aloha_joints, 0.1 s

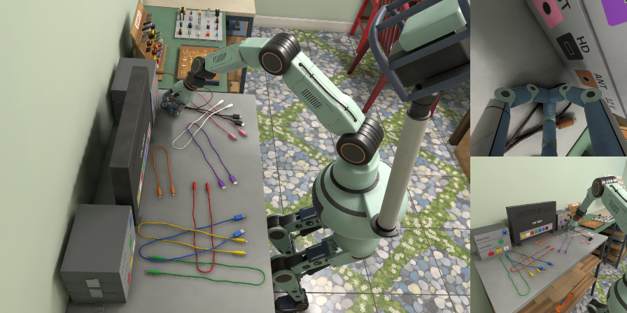R joints 35 43 78 47 28 -5, 593 -360 5, 52 -6 -85, 33 -91 27, 0, tips 0 -5 134, 5 3 135, -6 5 135. Torso joints 171. Base. Camera 481 931 1123, -9 -68 -73, -100 4 9
[0.613, 0.758, 1.364, 0.817, 0.484, -0.084, 0.00, 0.000, -0.005, 0.134, 0.005, 0.003, 0.135, -0.006, 0.005, 0.135, 0.171, 0.000, 0.000, 0.000]

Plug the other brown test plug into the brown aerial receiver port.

[0.613, 0.756, 1.361, 0.812, 0.487, -0.078, 0.16, 0.000, 0.014, 0.118, -0.019, -0.011, 0.109, 0.019, -0.011, 0.109, 0.171, 0.000, 0.000, 0.000]
